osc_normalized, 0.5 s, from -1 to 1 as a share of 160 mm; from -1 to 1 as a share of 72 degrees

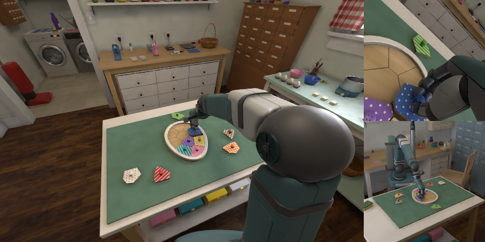R 567 110 56, -5 -5 -100, 97 24 -6, 10, tips 16 34 124, 24 60 125, 7 59 125. Base. Camera 25 173 574, 75 0 -66, 0 -100 0

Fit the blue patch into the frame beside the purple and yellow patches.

[-0.028, -0.045, -0.058, -0.009, 0.000, -0.001, 1.00, 0.000, 0.000, 0.000, 0.000, 0.000, 0.000, 0.000, 0.000, 0.000, 0.000, 0.000, 0.000]
